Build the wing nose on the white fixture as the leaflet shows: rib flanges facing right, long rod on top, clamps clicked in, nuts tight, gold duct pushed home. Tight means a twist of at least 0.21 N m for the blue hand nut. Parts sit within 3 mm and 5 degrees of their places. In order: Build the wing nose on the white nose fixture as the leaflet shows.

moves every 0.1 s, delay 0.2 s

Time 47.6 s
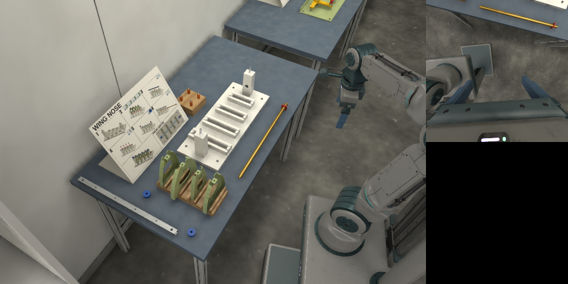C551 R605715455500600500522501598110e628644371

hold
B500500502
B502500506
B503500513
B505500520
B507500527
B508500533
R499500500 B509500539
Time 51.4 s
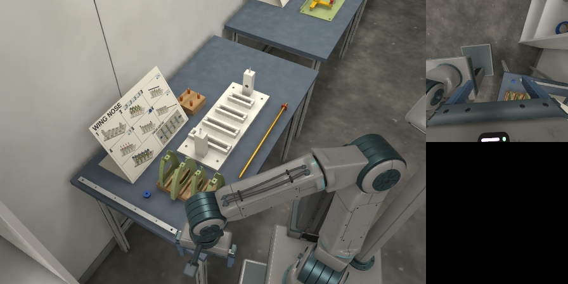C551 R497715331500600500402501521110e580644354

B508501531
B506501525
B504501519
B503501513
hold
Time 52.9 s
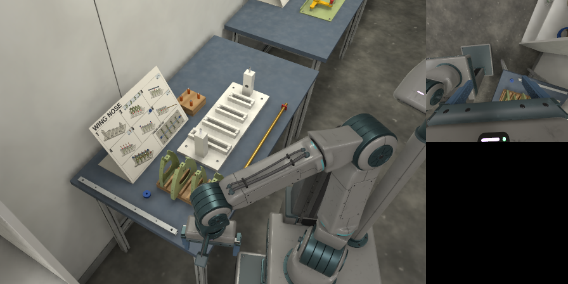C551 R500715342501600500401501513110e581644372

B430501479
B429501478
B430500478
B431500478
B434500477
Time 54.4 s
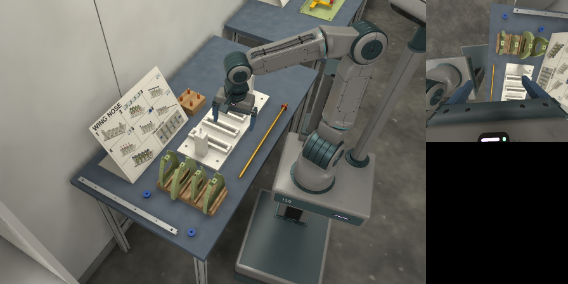C551 R518715444500600500406500533110e603644457

B499500465
R500500501 B498500450
R500500501 B498500439
B498500431
B497500427
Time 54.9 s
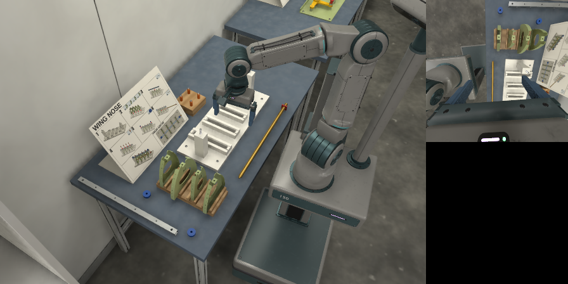C551 R518715452500600500409500541110e604644457

B497500425
B498500427
R500500500 B498500431
B498500440
B498500452
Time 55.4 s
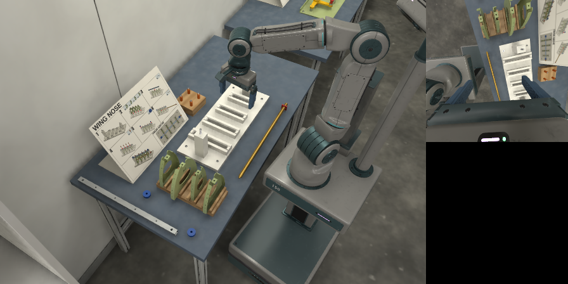C551 R521715474500600500423501563110e606644456

B499500466
B499500481
R499500499
hold
hold
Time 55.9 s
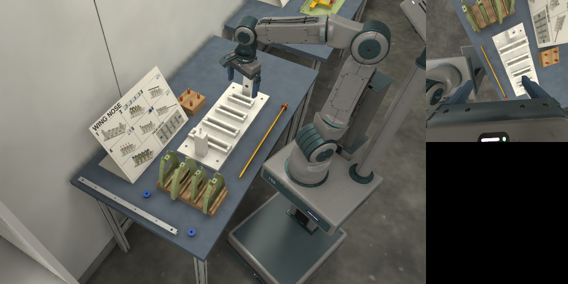C551 R527715487500600500434501575110e608644456

hold
hold
R498502497
R494507493500499500500
R486517482500496500500
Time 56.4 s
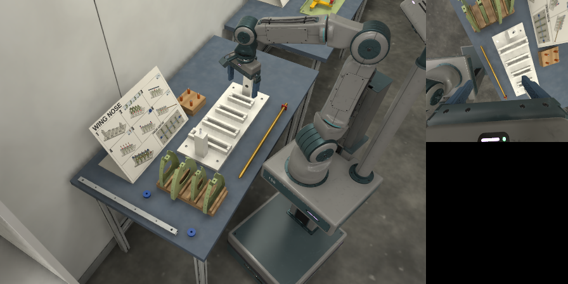C551 R526715487500600500434500575110e608644456

R478527471500495500460
R472533463500494500460
R469537460500493500460
R468539459500492501464
R468539458500492501500
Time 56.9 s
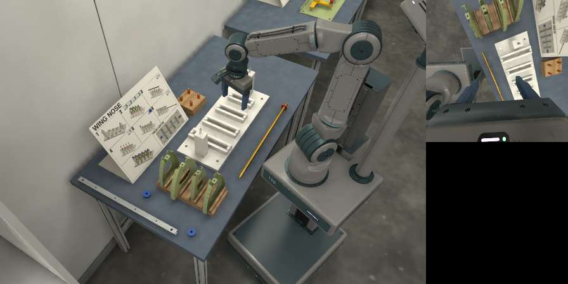C551 R518725476501600500429501570070e599642454

R468538457500492501500
R468539457500493500500
R468539458500493501500
R468538459499492501500
R470535461499492501500
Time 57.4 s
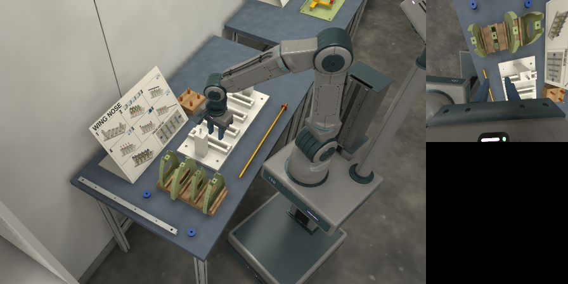C551 R502746454501600500420500560034e576642441

R474531465500494501500
R482521476500496501500
R490510488
R497503496
R499501499
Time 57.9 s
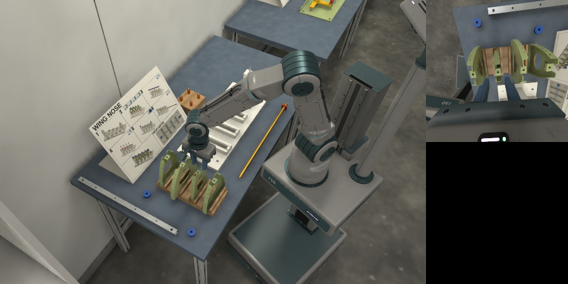C551 R488763435500600501414500550034e555648428

hold
hold
hold
hold
R500509501
R500518502500500499500
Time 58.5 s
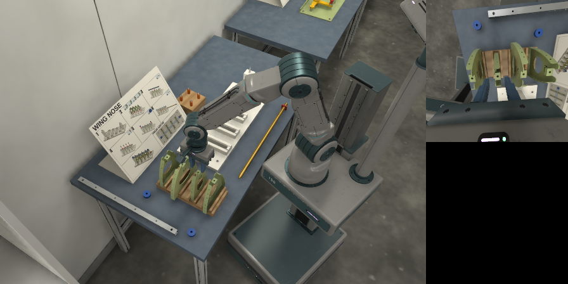C551 R487764434500600500413500550034e554649427

R499524502
R499525501
R501523500
R500519499
R500511500
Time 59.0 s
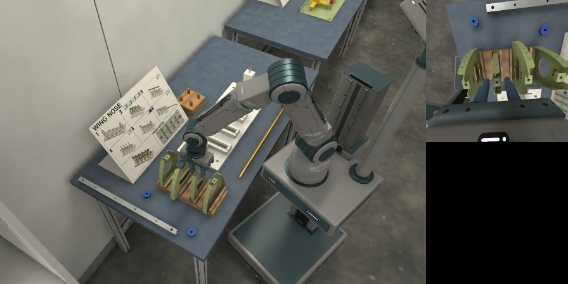C551 R487774435501600500413501550034e548652425

hold
R500500500
R500500500500501500466
hold
hold
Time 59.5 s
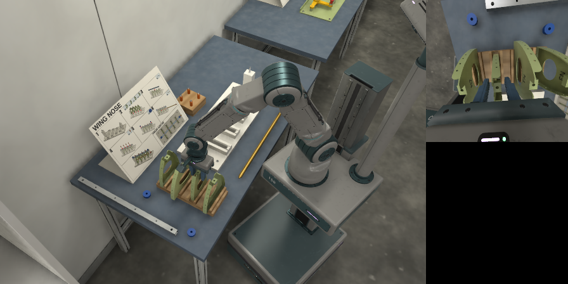C551 R487778435501600500413500550034e544654425

hold
hold
hold
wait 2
R500494500
R500487500
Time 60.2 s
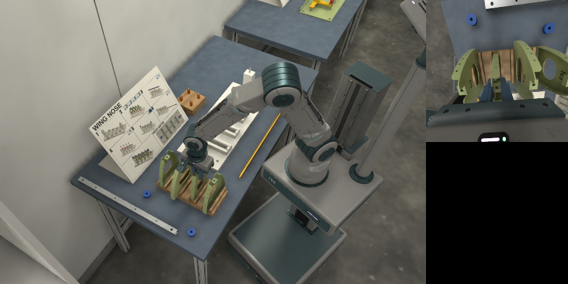C551 R487778435501600500414501551015e544654425

R502479503500501500500
R507476509500503500500
R515483522500508500500
R524493535500513500500
R531499546500518500500
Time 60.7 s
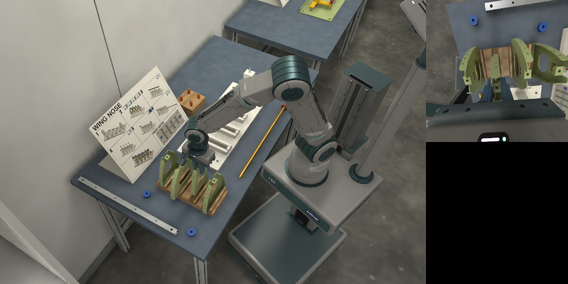C551 R489770437500600500415500553016e550651427

R534499554500521500500
R535500558500522500500
R533500559500522500500e508496515
R531500559501521500500
R529500559501521500500
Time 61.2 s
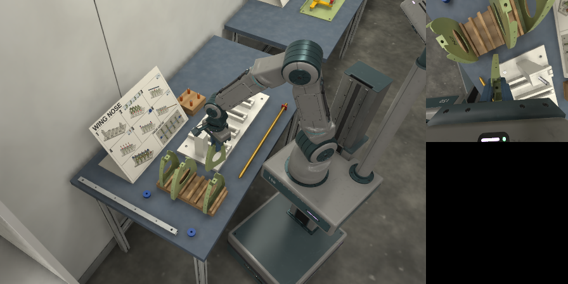C551 R505769464500600499439500579016e558646437

R527500561500522500500
R525500562500522500500
R524500562501521500500
R522500562501521500500
R520499563501522500500
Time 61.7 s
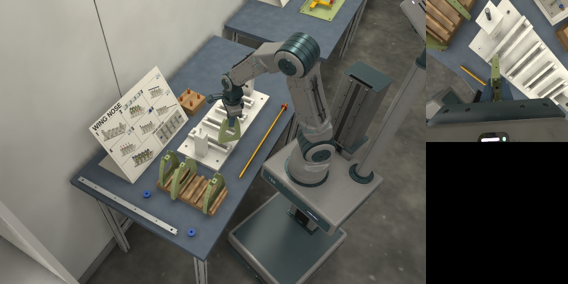C551 R520769496499600499475501597016e557647446

R518500564500522500500
R516500564500522500500
R515500565500521500500
R513499566501521500500e475526538
R511500565501521500500
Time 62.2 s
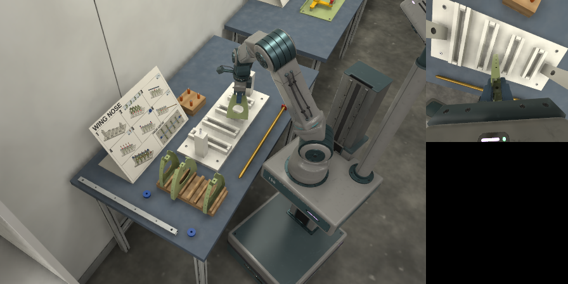C551 R529769529499600499515501599016e544654461

R507500558501519500500
R505500549500516501500
R503502533500511501500
R502505517501506500500
R500504506501502500500
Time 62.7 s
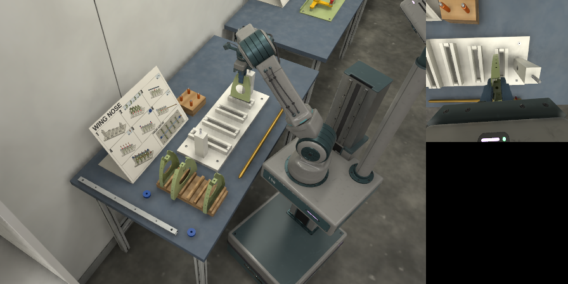C551 R533769560499600500547501588016e535668481

hold
hold
hold
R502505498
R504512498499501500500
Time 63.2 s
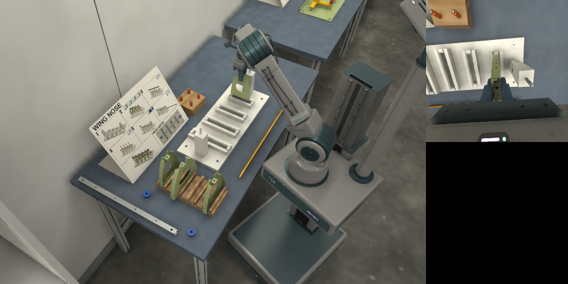C551 R533771563499600500550500587015e534671485

R503516499
R501515500
R500514499
R500513500
R500508500
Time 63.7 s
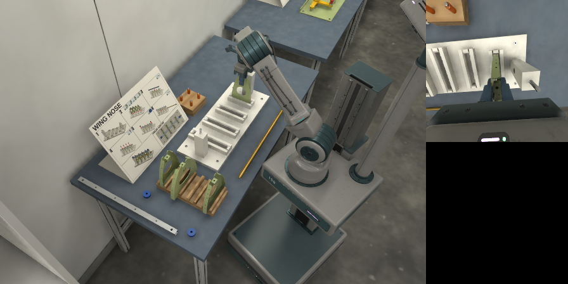C551 R534777562499600499551501586016e533673487

hold
hold
R500501500500500501510
R500501500500500501507
hold
R499500500500500500500
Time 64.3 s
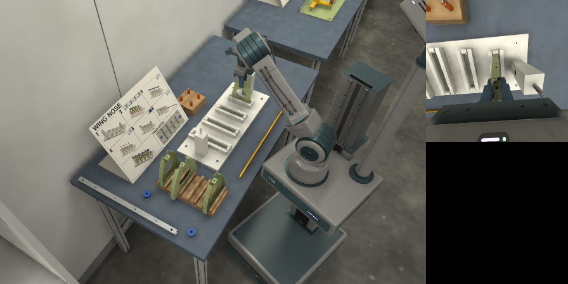C551 R535780562499600499550501586017e533674488

hold
R500499500
R501499500500500500504
hold
R500499500
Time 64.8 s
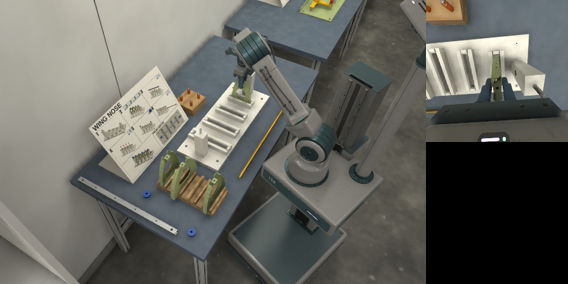C551 R534780562498600499550501586022e533674488

R500495499
R500487499
R500473499e503490489
R498461498500501500500e504486484
R492461489500505500500
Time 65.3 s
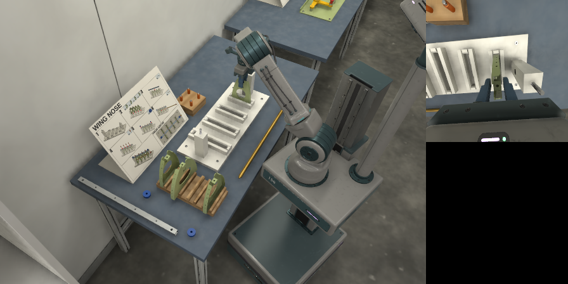C551 R534778562498600499550501586026e533673487

R485469478500509500500
R474483464500514500500
R466494453499519499500
R461499447499522499500
R460500445500522500508e488495452
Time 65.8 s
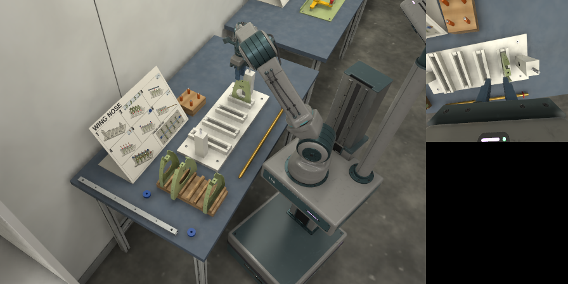C551 R528761553498600500561501579026e534665474

R461500444500522500500e489498451
R460500444499523500500e492500453
R460500445499523500500e494502454
R461500445499523500500e494505454
R461500444500523500500
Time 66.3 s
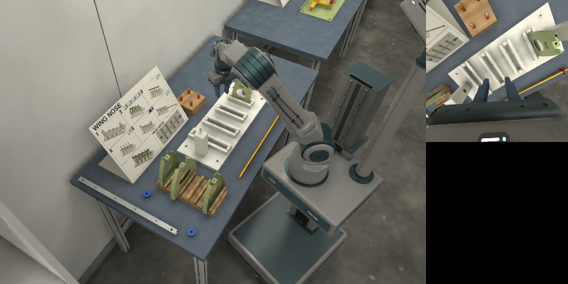C551 R508761524499600500587501549034e529662449

R460500444500523500500
R460500445499523500500
R460500445499523500500e495515459
R460500444499522500500e495518459
R460500444500522500500e496519461
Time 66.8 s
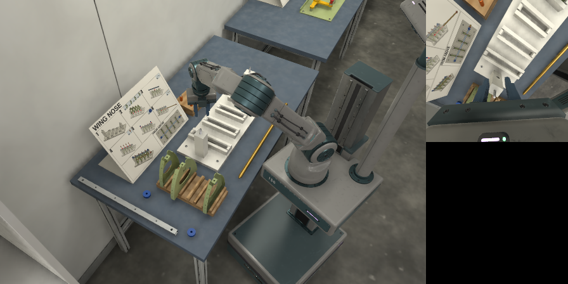C551 R487761495499600500600501508034e527666425

R461501445500523500500e497520465
R462501446500523501500e497521468
R465501450499520501500e497520473
R470502458499517500500
R480506473500512500500
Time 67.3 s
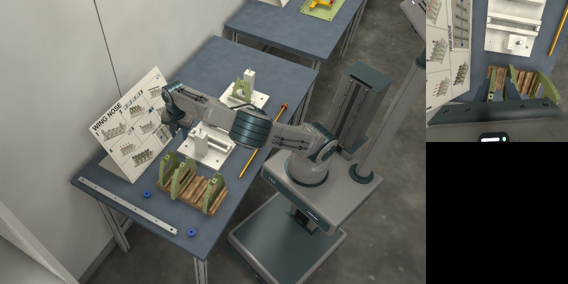C551 R466761465500600500595500467034e525677405

R490509486500506500500
R497507495
R499503499
hold
hold
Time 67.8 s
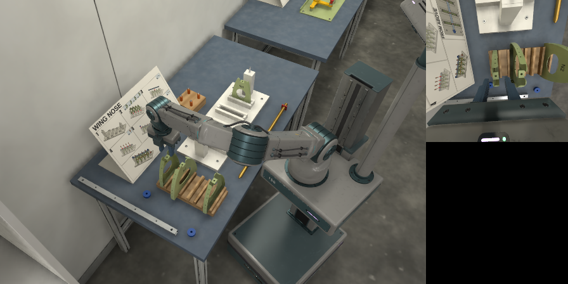C551 R457764452500600500587500451034e523684398

hold
hold
hold
R500499501
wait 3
R500510501500501500500
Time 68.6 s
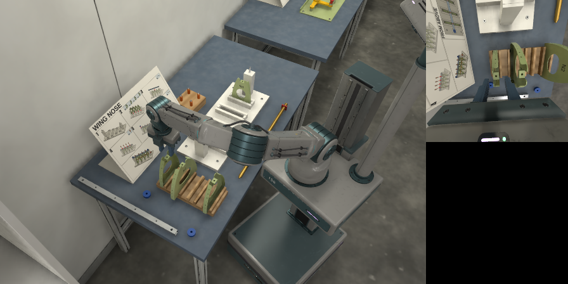C551 R457764452500600500587500451034e523683398

R499519502499502500500
R499525501
R499525500
R500523500
R500520500e494512497
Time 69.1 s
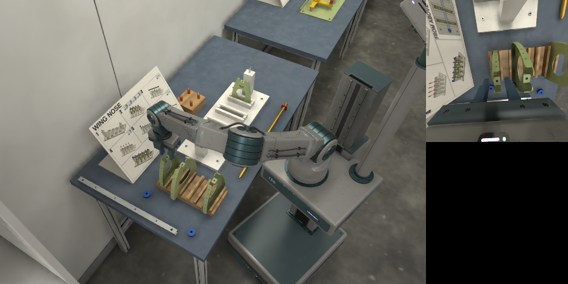C551 R457772453500600499586499449034e521686399

R500512500
hold
hold
R500499501500500501466
hold
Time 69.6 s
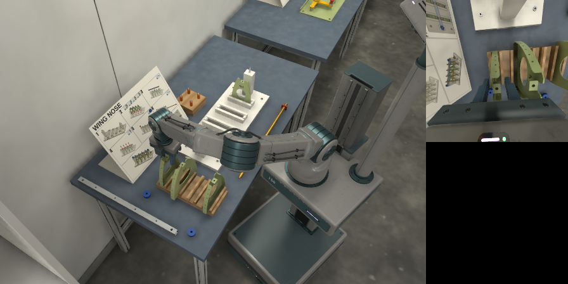C551 R457779453500600499586499449034e518690398

R500500500
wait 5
R499501499
hold
hold
R500497499
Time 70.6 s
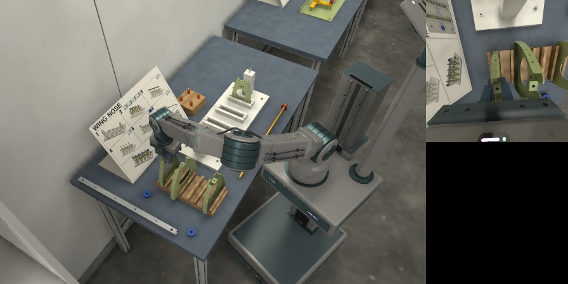C551 R457779453500600499586500449016e519690398

R500491499
R500476500
R501461502500499500500
R506448508500496500500
R511443515500493500500e516473510
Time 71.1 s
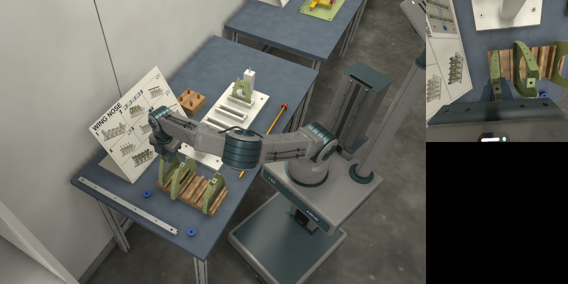C551 R456774453499600499586500449016e520688398

R518444524500488500500
R524449532500484499500
R530456539500481499500
R533463544500478500500
R535475547500476500500e516475528
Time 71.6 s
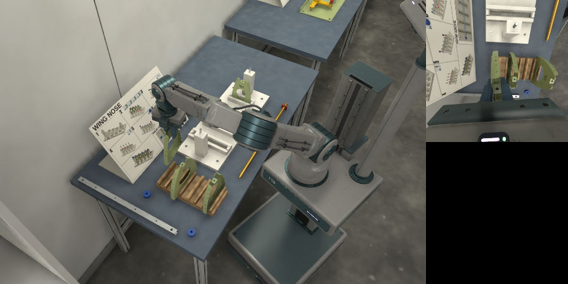C551 R464746462499600499594500465016e529673405

R537487550501475500500
R538496551501474499500
R539499550500473499500
R539500551500473500500
R538503551501474500500e509489534
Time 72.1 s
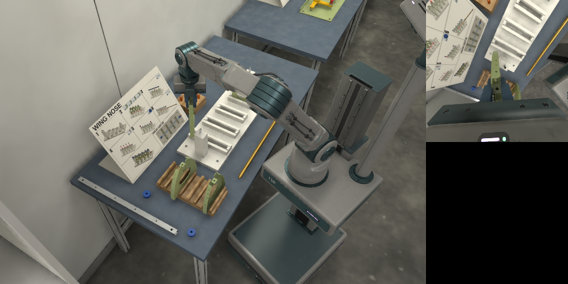C551 R482735487500600499600500508016e537659421

R537512549501475500500e502495532
R535522547500475500500
R533533545500477500500
R531540542501479500500
R529545538501480500500
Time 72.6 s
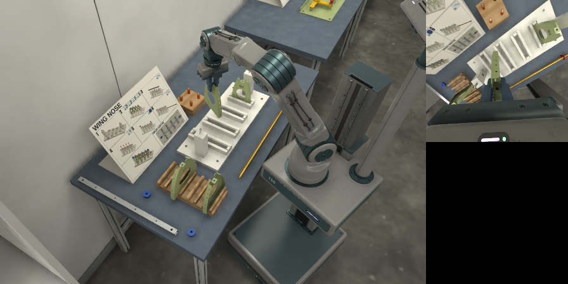C551 R502740514500600499585501553016e541654440

R528546536501480500500
R527544535500481500500
R524539532500484500500e488518536
R516527522501489500500e491514525
R508514511501494500500
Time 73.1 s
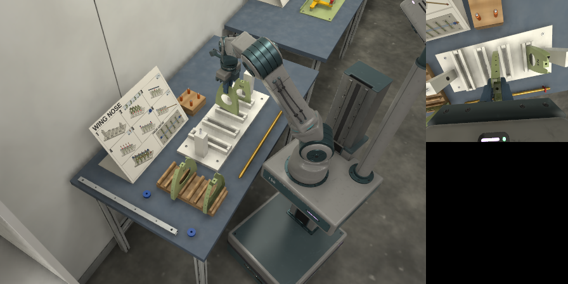C551 R517763534500600499559501580016e535660461

R503504504500497500500
R501501501
hold
hold
hold
